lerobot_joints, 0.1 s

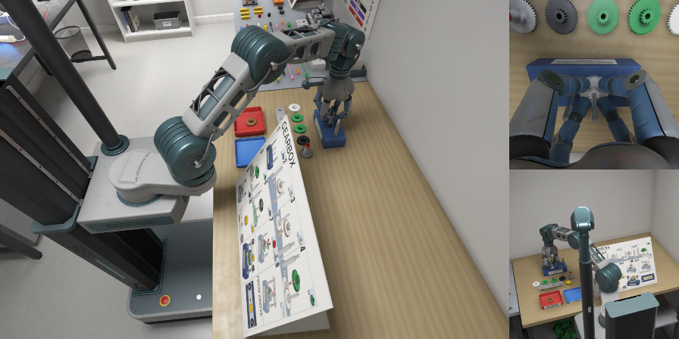R joints 11 -41 48 62 0 70 -16, 657 217 915, 0 0 -100, 70 71 0, 23, tips 0 -21 157, 21 0 157, 0 21 158, -21 0 157. Torso joints 580. Base. Camera 372 -467 1553, 1 61 -80, 99 -9 -5
{"j1.pos": 11.2, "j2.pos": -41.1, "j3.pos": 48.2, "j4.pos": 61.6, "j5.pos": 0.2, "j6.pos": 70.3, "j7.pos": -15.5, "grip.pos": 14, "thumb_x.pos": 0.0, "thumb_y.pos": -20.9, "thumb_z.pos": 157.1, "index_x.pos": 21.0, "index_y.pos": 0.0, "index_z.pos": 157.2, "middle_x.pos": 0.0, "middle_y.pos": 21.1, "middle_z.pos": 157.7, "ring_x.pos": -21.1, "ring_y.pos": 0.0, "ring_z.pos": 157.3, "t1.pos": 580.0, "forward.pos": 0.0, "left.pos": 0.0, "turn_left.pos": 0.0}

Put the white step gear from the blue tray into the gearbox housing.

{"j1.pos": 11.3, "j2.pos": -41.2, "j3.pos": 48.1, "j4.pos": 61.6, "j5.pos": 0.2, "j6.pos": 70.3, "j7.pos": -15.5, "grip.pos": 19, "thumb_x.pos": 0.0, "thumb_y.pos": -25.9, "thumb_z.pos": 157.1, "index_x.pos": 24.8, "index_y.pos": 0.0, "index_z.pos": 157.6, "middle_x.pos": 0.0, "middle_y.pos": 25.1, "middle_z.pos": 156.7, "ring_x.pos": -25.1, "ring_y.pos": 0.0, "ring_z.pos": 157.3, "t1.pos": 580.0, "forward.pos": 0.1, "left.pos": 0.0, "turn_left.pos": 0.0}
